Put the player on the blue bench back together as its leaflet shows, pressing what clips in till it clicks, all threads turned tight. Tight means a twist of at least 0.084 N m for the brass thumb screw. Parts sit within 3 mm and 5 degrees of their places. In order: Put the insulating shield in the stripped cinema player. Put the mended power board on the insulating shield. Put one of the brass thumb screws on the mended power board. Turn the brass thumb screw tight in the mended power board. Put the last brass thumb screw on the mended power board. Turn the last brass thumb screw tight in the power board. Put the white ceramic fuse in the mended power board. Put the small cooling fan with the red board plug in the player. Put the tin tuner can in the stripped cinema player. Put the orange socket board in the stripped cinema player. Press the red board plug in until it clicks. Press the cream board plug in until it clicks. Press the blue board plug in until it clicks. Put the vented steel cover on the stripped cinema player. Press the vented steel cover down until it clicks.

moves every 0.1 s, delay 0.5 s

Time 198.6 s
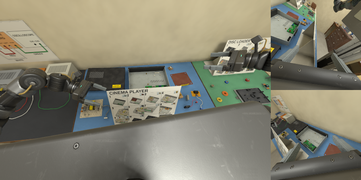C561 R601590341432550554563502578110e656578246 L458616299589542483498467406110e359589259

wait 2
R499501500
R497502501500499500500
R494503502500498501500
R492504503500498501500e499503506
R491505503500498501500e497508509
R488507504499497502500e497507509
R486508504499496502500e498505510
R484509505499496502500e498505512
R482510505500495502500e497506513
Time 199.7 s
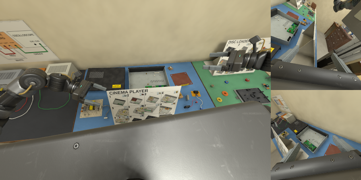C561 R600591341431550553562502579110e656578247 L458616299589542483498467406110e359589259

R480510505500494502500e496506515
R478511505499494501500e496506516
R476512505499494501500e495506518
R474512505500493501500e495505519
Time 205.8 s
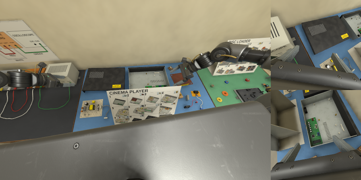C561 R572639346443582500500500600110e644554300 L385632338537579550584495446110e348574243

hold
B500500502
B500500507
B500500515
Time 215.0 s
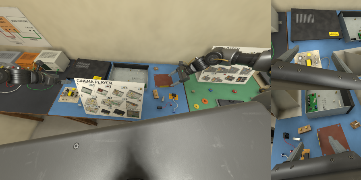C561 R570649347443582499499501600077e642558303 L375634342525582552590500457110e349575246

hold
hold
R492510500
R484521499
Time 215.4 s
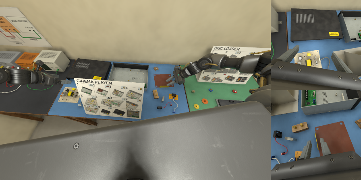C561 R569659349442582499497500600030e637564307 L375634342525582552590500457110e349575246

R483525499
R487521500
R492518499500500500500
R497515499
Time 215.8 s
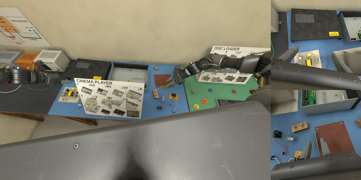C561 R569660349443582499498500600030e637565307 L375634342525582552590500457110e349575246

R500508500
hold
hold
hold
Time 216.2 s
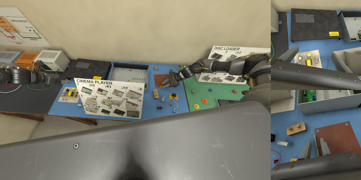C561 R563669349443582499498500600030e632570310 L375635342525582552590500457110e349575246

R500500500500500500470
hold
hold
hold
hold
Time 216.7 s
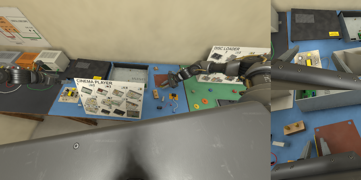C561 R562672349443582499498500600030e630573311 L375634342525582552590500457110e349575246

hold
R500495500
R500487500
R498477500
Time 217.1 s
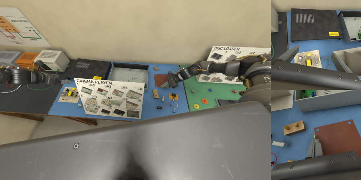C561 R562672349443582499498500600000e630573311 L375634342525582552590500457110e349575246

R494467500
R483464503500502500500e502481504
R466469506500503500500
R453477507500503500500
R447483508500503500500
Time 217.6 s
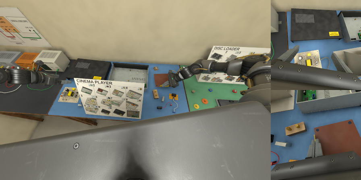C561 R562668349443582499498500600000e632570310 L375634342525582552590500457110e349575246

R446488508 L500500501
R446491508500502500500
R446493508500502500500
R446495508500502500500
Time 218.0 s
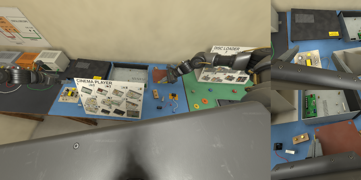C561 R552656351442582501501500600000e632565313 L375634342525582552590500457110e349575246

R445497508500502500500e456504523
R444498508e454503521 L499500499
R444499508501502501500e453505518
R445499508
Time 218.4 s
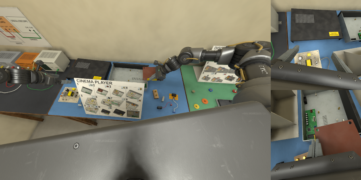C561 R530651354443582502504500600000e620566322 L375634343525582552590500457110e349575246

R445500508501502500500 L501500500
R446501508
R445501507500501500500
R445501508500501500500
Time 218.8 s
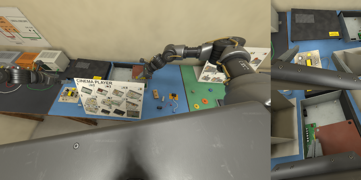C561 R506650357443582503506501600000e602568332 L375634342525582552590500457110e349575246

R450507507501502500500
R458517506
R472527504
R488533502
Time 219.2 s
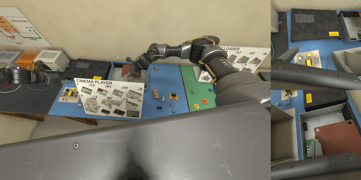C561 R483650361443582505508500600000e581570337 L375634342525582552590500457110e349575246

R499529501
R503515501
R502504500
hold
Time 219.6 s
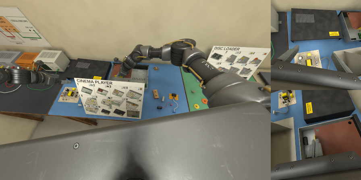C561 R464655364443582506510500600000e559574337 L375635342525582552590500457110e349575246

hold
hold
R501501501500501497500
R501502501500501494500
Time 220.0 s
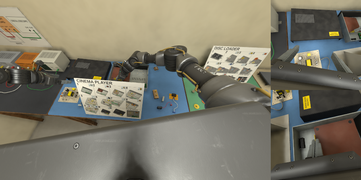C561 R462664364443582506510500600000e552581334 L375634342525582552590500457110e349575246

R500503500499500492500
R500503500499500493500
R500504500500501495500
R501504501
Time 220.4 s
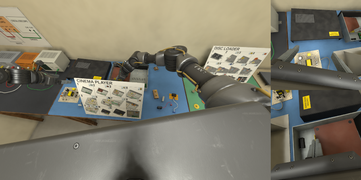C561 R462665364443582506510500599000e552581334 L375634342525582552590500457110e349575246

R501503500500500499500
R502501500
hold
L500500500
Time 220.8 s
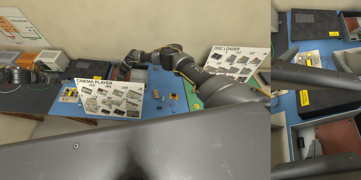C561 R462666364451587506511500599000e546578334 L375635342525582552590500457110e349575246

R499500500
hold
hold
R500502500501500500500
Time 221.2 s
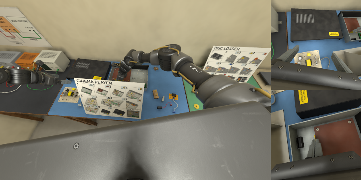C561 R462667364453588506511500599000e544578334 L375634342525582552590500457110e349575246

R500504499501500499500
R500505499
R500505500
R500505500
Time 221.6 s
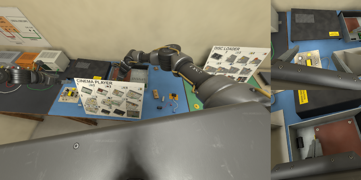C561 R462667364453588506511499599000e544579333 L375634342525582552590500457110e349575246

R500504500
hold
hold
hold
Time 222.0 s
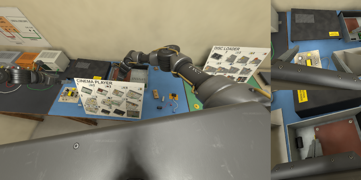C561 R462669364454588506511499599000e543579333 L375634342525582552590500457110e349575246

R500503500500500500522
hold
hold
hold
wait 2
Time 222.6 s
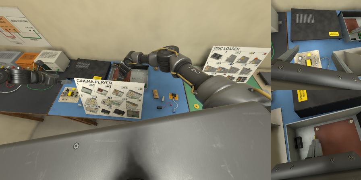C561 R462669365454588507511498599000e543580333 L375634343525582552590500457110e349575246

R502499500
hold
R501500500
hold
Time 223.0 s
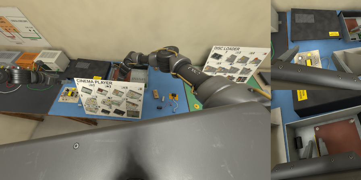C561 R462670364454588506511499599022e543580332 L375634342525582552590500457110e349575246

hold
R500488500 L497509494499496500460
R502476499 L493520487497491501460
R510468498500503500500 L490529481496488501460
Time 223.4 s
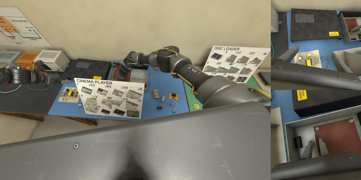C561 R462670364454588507511498599022e543580333 L375634343525582552590500457110e349575246

R522467496500506501500 L489534478496486501460
R535473493500509502500 L487536476495485501464
R546480491501511502500 L488534477495485502500
R553484490501512502500 L489531480496487502500
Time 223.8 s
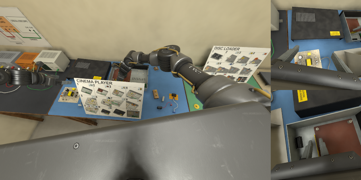C561 R462667364453588507511498599022e544579333 L374637341523583552592500460110e349575245

R553485491500513503500 L492525484497489501500
R552486490500513503500 L495515490
R552485490500513502500 L498506496499498500500
R553484490500513502500e553489488
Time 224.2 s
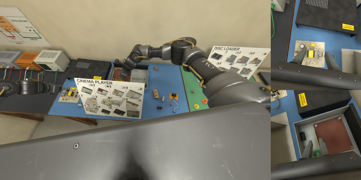C561 R473655362453588512521498598022e559572338 L369651332511586549598499480055e349578239

R553485491500513502500 L501499500
R554485490501513502500
R553485490501512502500 L501499500
R552485490500512502500
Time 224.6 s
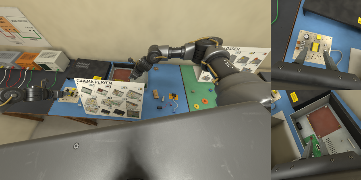C561 R495648358453585522539498592022e584571337 L366660326504588547600500492054e349580236

R551485491500513502500 L500500500
R545487492500511502500
R537489493501509502500
R522494496500505501500
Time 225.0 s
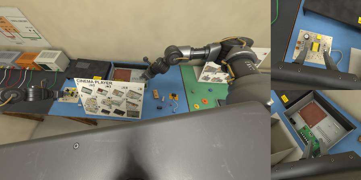C561 R517642354456584532556498583022e606567330 L366660326504588547600500492054e349580236

R507499498500502500500e505494497
Re499496502
R498500501
R500500500 L500500501
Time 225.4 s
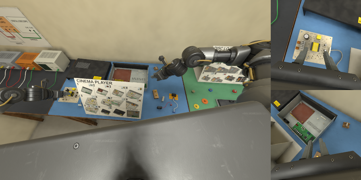C561 R537636350459582540569500572022e625563319 L366660326504588547600500492054e349580236

L501505504
L500515510
L500523514500500501500
L499524513
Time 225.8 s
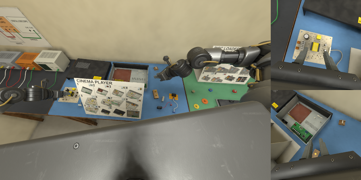C561 R541635349460582541571500570022e630561315 L366660326504588547600500492054e349580236

L499521509
L499516504500499500500
L500511501
hold
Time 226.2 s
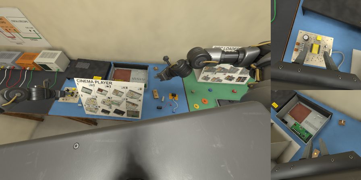C561 R541635349460582541571500570022e630561315 L366664329504588547600500492054e350583238

hold
R500500501
hold
L500500499500500500460
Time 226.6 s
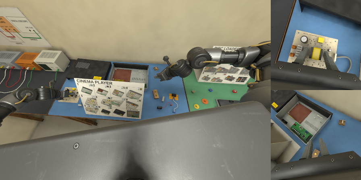C561 R541635349460582541571500570022e630561315 L366673332503588546600500493054e353589242

L500500499500500500460
L500500500500500500460
L500500500500500500462
L500499500
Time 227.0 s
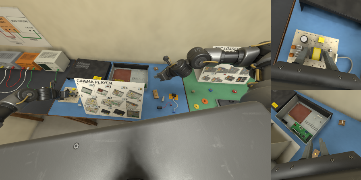C561 R541635349460582541571500570022e630561315 L366673332503588547600500493054e354590242

L500496500
L500492500
L501486501
L501482501
L500476500
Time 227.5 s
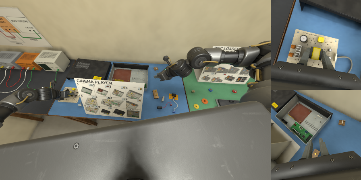C561 R541635350460582541571500570022e630561315 L366673332503588547600500493037e354590242

L500471500
L501465501
L502462503
L505459506
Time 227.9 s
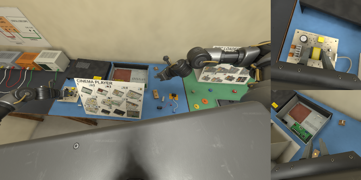C561 R541635350460582541571500570022e630561315 L366670333503588547600500493037e353588242

L509459510
L513462515
L517467519
L521473525
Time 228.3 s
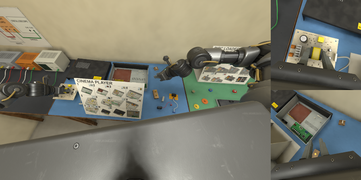C561 R541635350460582541571500570022e630561315 L366657333503588547600500493037e351583241

L526479529
L531485533500501500500e515500541
L535489535e517495543
L538493536e519491544
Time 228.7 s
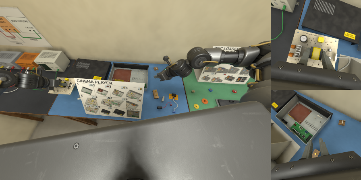C561 R541635350460582541571500570022e630561315 L370641338503588547600500493037e350578246

L541496536e523494543
L542498535e527499542
L545499534e529495542
L546499531500501500500e530494539
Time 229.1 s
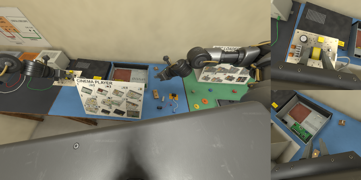C561 R541635350460582541571500570022e630561315 L381633350504588547600500492037e354577260

L548498529e533495537
L549498525e535500533
L551498522e537501531
L552499519501501500500
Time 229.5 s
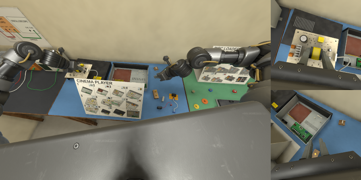C561 R541635350460582541571500570022e630561315 L398632365504589546600500492037e364575279

L553499516
L553499512
L554500509
L551503505
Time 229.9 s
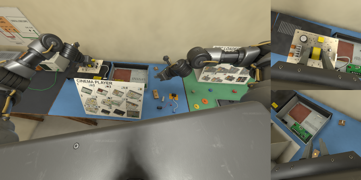C561 R541635349460582541571500570022e630561315 L418632377504589546600500491037e378574294

L549506502500501500500
L545510500
L540515499
L532520498
